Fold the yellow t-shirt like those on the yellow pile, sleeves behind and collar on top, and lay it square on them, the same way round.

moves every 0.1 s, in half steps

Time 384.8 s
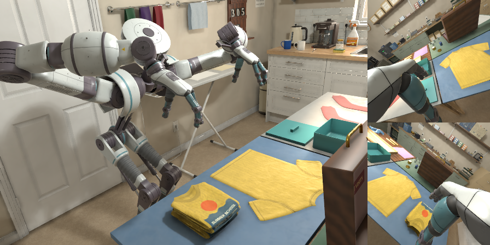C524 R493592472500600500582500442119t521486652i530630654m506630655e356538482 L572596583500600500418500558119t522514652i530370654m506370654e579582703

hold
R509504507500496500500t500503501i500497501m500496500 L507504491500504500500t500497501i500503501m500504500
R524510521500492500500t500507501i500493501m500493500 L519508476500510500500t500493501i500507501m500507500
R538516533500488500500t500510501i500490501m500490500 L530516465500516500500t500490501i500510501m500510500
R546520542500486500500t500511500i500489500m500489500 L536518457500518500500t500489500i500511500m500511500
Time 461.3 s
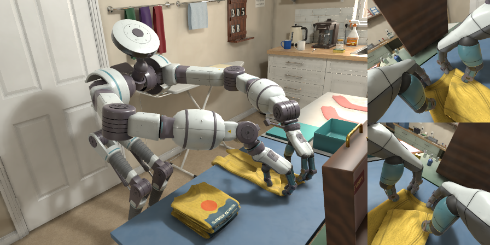C524 R579665468510599512579500439042t521527653i530589655m506589654e438594473 L599665483486599493453500588042t522473653i530411655m506411655e562602620

R502508501 L498508499
R502508501 L498508499
R500508500 L500508500
R500508500 L500506500
R500510500 L500508500
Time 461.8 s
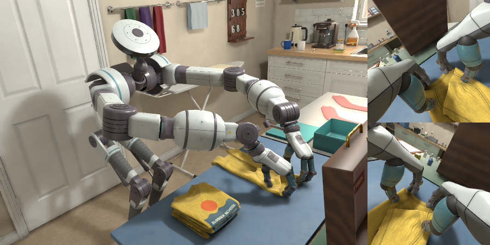C524 R579666468510599512579500439042t521527653i530589655m506589654e439594474 L599667483486599493453500588042t522473653i530411655m506411655e562603620

L498510499
L498510499
Rt500499500
Rm499501500
hold
Lm500499500
R500508500m500501501
Rt500502500i500498500m500498500 Lt500499500i500504500m500503500
R499510502t500504500i500495500m500496500 L499510502t500496500i500506499m500504500
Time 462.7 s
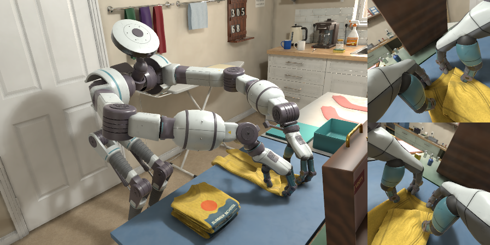C524 R579666468510599512579500439041t521527653i530588655m505589654e439594474 L599667483486599493453500588040t521473653i530413655m506412654e562603620

R498510503m500495500 L498510503m500504500
R496510505t500504500i500495500m500496500 L496508505t501496500i500506500m500504500
R496510505t501504500i500495500m500496500 L498508503t501496500m500504500
R496510505i500495500m500496500 L498510503m500504500
R496510502t501503500i500495500m500496500 L498510503t500497500i500505500m500504500
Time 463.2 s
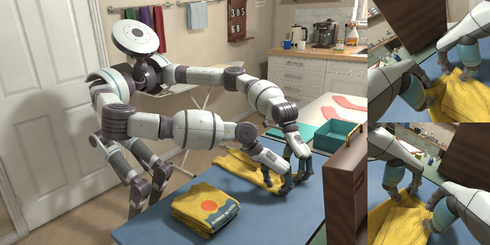C524 R578666469510599512579500439028t521533653i530580655m505582654e438594473 L598667484486599493453500588028t521467653i530420655m506418654e563603621

R498510503t501503500i500495500m500496500 L496508505t500497501i500505500m500504501
R496510505t501503500i500495500m500496500 L495510503t500497501i500506500m500504501
R496510505i500495500m500496501 L498510503t501496500i500506500m500504500
R495510503t501503501i500495500m500496501 L498510503t501495500i500506500m500505500
R496510502i500495500m500496501 L498510503t501495500i500506500m500505500
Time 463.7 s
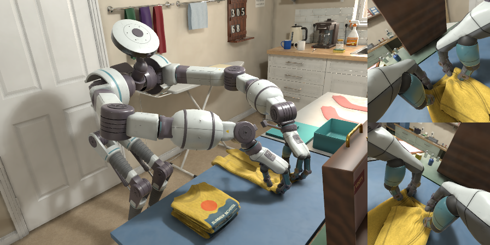C524 R577666470510599512579500439016t521538653i530573655m506576654e437593473 L597667485486599493453500588015t521462653i530429655m506424655e563602623

R495510503t500503501i500494500m500495500 L496510505t501495500i500506500m500505500
Rt500504500i500494500m500495500 L498510506t500495500i500506500m500505500
R495512503t500505500i500494500m500495500 L498510506t500494500i500507500m500506500
R495510503t500505500i500493500m500495500 L498510503t500495500i500507499
Rt500505500i500493499m500495500 L498510503t500494500m500506500
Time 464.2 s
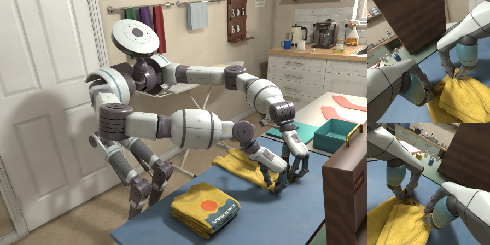C524 R576666471510599512579500439004t521544653i530566656m506570655e436593473 L596667487487599492453500588004t522457654i530435655m506429655e564602624

Rt500505500i500493499m500494500 Lt500493499m500506499
Rt500506500m500494500 Lt500497499m500502499
R498512499t500502500m500497500 Lt500487496i500510497m500504498
Rt501512496i499491497m501496498 Lt502476491i499517493m500508496
R498512499t502524492i499484494m501492496 Lt503467487i498523490m501511495
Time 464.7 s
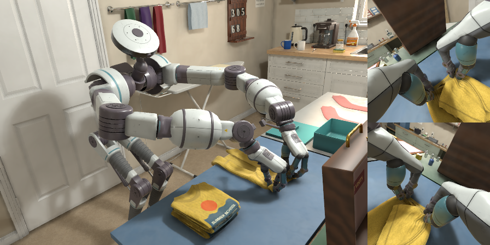C524 R576666471510599512579500439000t521545654i530563655m506566655e436593472 L596667487486599492453500588000t522455654i531437655m505433654e564602625

Rt504534486i498478490m501489494
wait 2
R500508497
R500502497 L500502500
R498496499498500499500 L500496500498500499500
R497484500497500498500 L499484502497500498500
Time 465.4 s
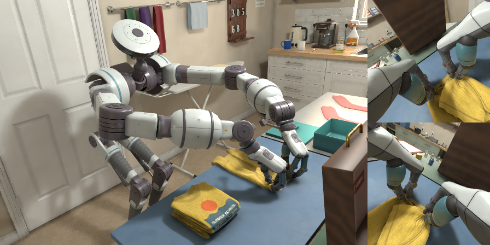C524 R576666471510599512579500439000t522547654i531562655m506563653e436593472 L596667487486599492453500588000t522455654i531437655m506436653e564602625

R495472503495500496500 L496472505495500496500
R494460508494500495500 L494458508494500495500
R490456513495500493500 L490454513492500494500t503468487
R485450516493500492500 L485450519492500494500e513466541
R480450522493500492500 L480452525492500494500e514462547
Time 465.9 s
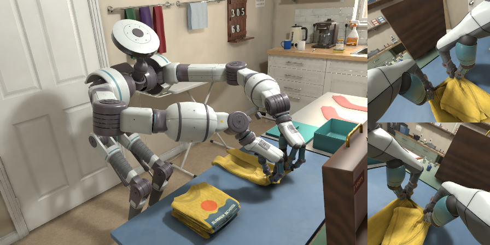C524 R574656473515599507579492439000t522547654i531562655m506562653e431588471 L594657489491599487453508588000t522454654i531437655m507437653e567596633

R475452529492500494500e466484491 L475450529491502495500
R471454533492500494500 L472456532491502495500
R469462536492500494500 L469458536491500495500
R468464541493498492500 L466462540491500495500
R462470541493498492500 L462468544492502494500e510480561
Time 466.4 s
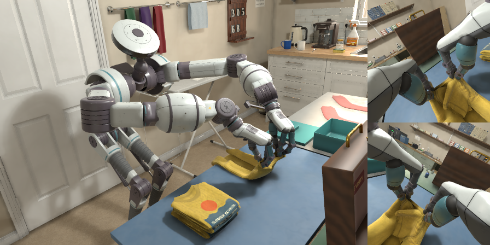C524 R567645482522598500578483440000t522547654i531562655m506562653e422583469 L587646497496598479454517587000t522454654i531437655m507437653e571590647

R461474546493498492500 L461474546492502494500e508484560
R461478546495500493500 L460480545492502497500e507488559
R464486543494500495500 L464486543492500497500
R469490536494500495500 L469490536494500498500
R474496530e484504495 L474496530495502496500
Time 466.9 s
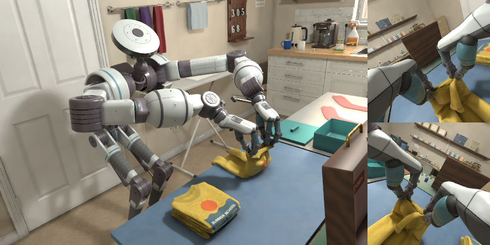C524 R558640493528596494577474442000t521547654i531562655m506562653e415582468 L578640508501596471455526586000t522454654i531437655m507437653e573588662

R484500518498500499500 L485498516
R495502506 L495500506500500500500
hold
hold
hold
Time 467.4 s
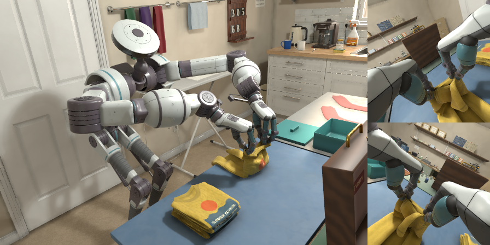C524 R556640495529596493577473442000t521547654i531562655m506562653e414583467 L576640510502596470456527586000t522454654i531437655m507437653e573588664

L500500500
hold
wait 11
R491496508498498499500 L493500509498500499500
R482492519497498498500 L485500519497500498500
R472494532497498495500 L472502532495502496500e501506537
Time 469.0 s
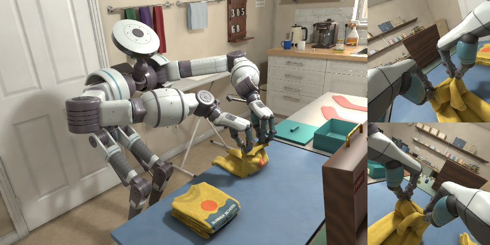C524 R554639497530595493577471443000t521547654i531562655m506562653e413582467 L574640513503595469456529585000t522454654i531437655m507437653e573589666

R466500540495500493500 L466502540494502495500e501508544
R461510546493500492500 L461510546491500495500e501518554
R460516547493500492500e485520496 L460516547491500495500e501532554
R461520546493498492500e489524494 L461524546491502495500e499538550
R462526541492498494500 L464526543491502495500e498540547
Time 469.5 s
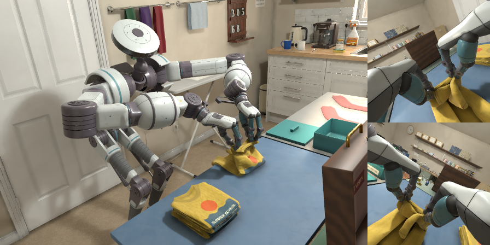C524 R545641508537592487575462446000t521547654i531562655m506562653e408586466 L564643524507592462459538583000t522454654i531437655m507437653e573595679

R466530537492498494500 L466530540491502495500e496540543
R469534536493500492500 L469534536492502494500e495546539
R472536532493500492500 L472538532492502494500e494544536
R476542527493500492500 L475542529491502495500
R481544521493498492500 L480544522491502495500
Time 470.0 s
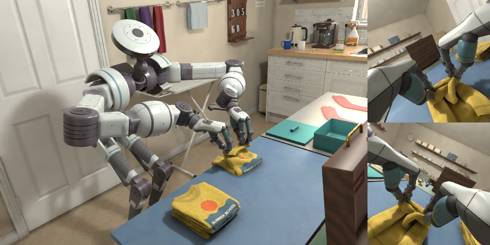C524 R538651516543588482572454449000t521547654i531562655m506562653e408593465 L557652532511588454462546580000t521454654i531437655m507437653e572606689

R486542517493498492500e506518499 L488540516491500495500
R490538513495500493500e514496501 L491538511492500497500
R494532508495500496500 L494532508494500495500
R496526505495500496500 L496528505495502496500
R497520500 L498520503
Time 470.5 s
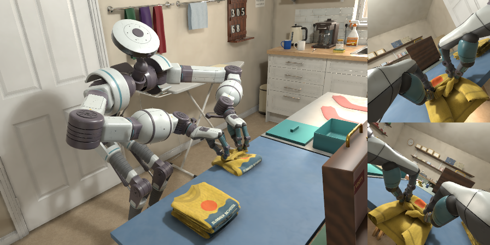C524 R536659519548585478570448452000t521547654i531562655m506562653e410595466 L556660534514585449464552577000t521454654i531437655m507437653e570617693

R497512500
L500504500
R500500500 L500500500498500499500
hold
hold
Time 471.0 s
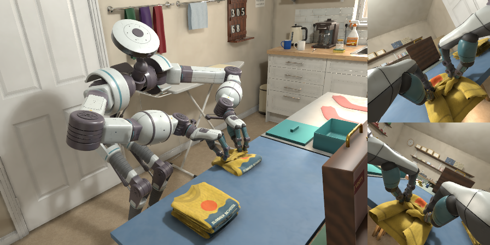C524 R536660519548585478570448452000t521547654i531562655m506562653e411596466 L556661534514585449464553577000t521454654i531437655m507437653e570619694

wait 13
R502498497502500504500 L500502497506500502500
R504498495505500507500t503524491i498486494m500498498 L501504496509498505500t503476490i498515493m500501498
R507496495507500511500t501504497i499507501m500512501 L502502494512498504500t501496497i498496499m499488501
R507496495507500511500t500483500i499523500m500525502 L503502492513500506500t500516500i499479500m499477502e509462479
R507494495507500511500t501478500i499527499m500521501 L505494491513500506500t500522500i499475499m500481501e510454477
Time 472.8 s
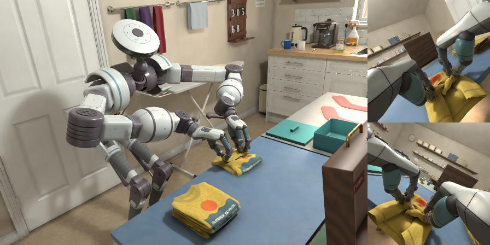C524 R537659518543589481573454450004t521547652i530569656m506573654e411593466 L556662534511589455462546581005t521454652i530431655m506426654e571614690

R507496495507500511500t501476501i499524498m500516500 L503494492513500506500t500523501i499477500m500483501
R507496495507500513500t500489500i500511500m500508500 L503496492512500504500t500511500i499489499m500492500
R507496495507500513500t500497500i500502500m500504500 L505496494512500504500t500503500i499497500m500496500
R507496495507500511500 L505496494512498507500
R507498495507500511500t500501500i500499500 L503494492512498507500
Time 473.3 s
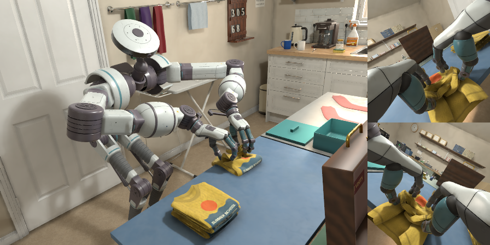C524 R538658517533593487577465447044t522525653i530590654m506590654e412589466 L557661532507593465460535585044t521475653i529410654m506410654e573605685

R507498495507500511500 L505496491512500504500
R508498493507502511500 L506496492512500504500
R508498493507502511500 L505496494513500506500
R507498495508500512500 L505496494513498506500
R507498495507500511500 L505496491512500504500
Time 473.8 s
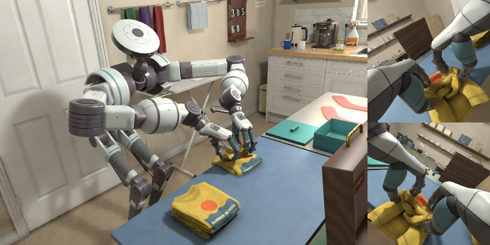C524 R539658516524597493580477445044t522526653i530590655m506590654e414585467 L558660531503597476458523588044t522474653i529410655m506410654e573598679

R507498495507500511500 L503498492511500506500e500472474
R505498494507500511500 L505498494511500506500
R504498495507500511500 L502498497512498504500
R501500498507500511500 L502498497513498506500
R501500498507502511500 L501498498511500506500
